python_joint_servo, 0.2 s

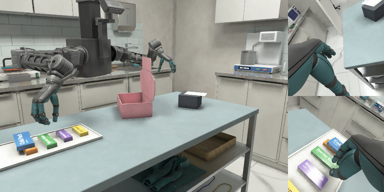R joints 77 95 -79 89 54 -80 96, 426 -749 78, 16 0 -99, -9 -100 -1, 18, tips 15 31 125, 21 63 126, 4 64 125, -13 66 121. L joints 55 61 -39 128 58 -94 51, 488 249 155, 0 0 -100, -100 0 0, 96, tips 15 12 123, 21 -106 124, 4 -106 125, -13 -107 122. Torso joints 265. Base. Camera 1095 -1265 356, -45 86 -24, 89 46 -1
right.servo_j([1.340, 1.660, -1.385, 1.550, 0.949, -1.390, 1.678])
right.gripper.move(0.018)
right.move_thumb(0.015, 0.031, 0.125)
right.move_index(0.021, 0.063, 0.126)
right.move_middle(0.004, 0.064, 0.125)
right.move_ring(-0.013, 0.066, 0.121)
left.servo_j([0.967, 1.063, -0.677, 2.236, 1.009, -1.641, 0.897])
left.gripper.move(0.096)
left.move_thumb(0.015, 0.012, 0.123)
left.move_index(0.021, -0.106, 0.124)
left.move_middle(0.004, -0.106, 0.125)
left.move_ring(-0.013, -0.107, 0.122)
torso.move(0.265)
base.move(0.000, 0.000, 0.000)

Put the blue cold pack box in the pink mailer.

right.servo_j([1.337, 1.637, -1.375, 1.475, 0.936, -1.413, 1.705])
right.gripper.move(0.063)
right.move_thumb(0.015, 0.007, 0.124)
right.move_index(0.021, 0.088, 0.126)
right.move_middle(0.004, 0.084, 0.125)
right.move_ring(-0.013, 0.086, 0.122)
